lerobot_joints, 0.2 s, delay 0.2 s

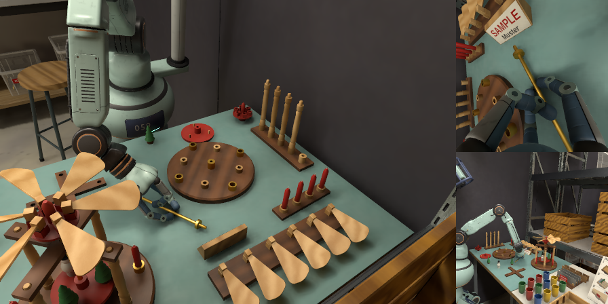R joints 28 39 110 86 47 31, 505 -103 821, 50 49 -71, -49 -51 -70, 26, tips 0 28 101, 11 11 146, -19 5 147. Torso joints 236. Base. Camera 1016 -296 1432, -65 44 -62, 54 84 4
{"j1.pos": 28.4, "j2.pos": 39.3, "j3.pos": 109.6, "j4.pos": 85.5, "j5.pos": 46.8, "j6.pos": 31.3, "grip.pos": 18, "thumb_x.pos": 0.0, "thumb_y.pos": 28.3, "thumb_z.pos": 101.1, "index_x.pos": 10.7, "index_y.pos": 11.4, "index_z.pos": 146.4, "middle_x.pos": -18.7, "middle_y.pos": 5.4, "middle_z.pos": 146.9, "t1.pos": 236.2, "forward.pos": 0.0, "left.pos": 0.0, "turn_left.pos": 0.0}

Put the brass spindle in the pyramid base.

{"j1.pos": 28.7, "j2.pos": 34.9, "j3.pos": 110.5, "j4.pos": 81.8, "j5.pos": 47.4, "j6.pos": 36.3, "grip.pos": 23, "thumb_x.pos": 0.0, "thumb_y.pos": 28.9, "thumb_z.pos": 102.3, "index_x.pos": 17.8, "index_y.pos": 15.2, "index_z.pos": 147.4, "middle_x.pos": -18.7, "middle_y.pos": 7.4, "middle_z.pos": 146.9, "t1.pos": 236.2, "forward.pos": -0.3, "left.pos": 0.1, "turn_left.pos": 0.0}
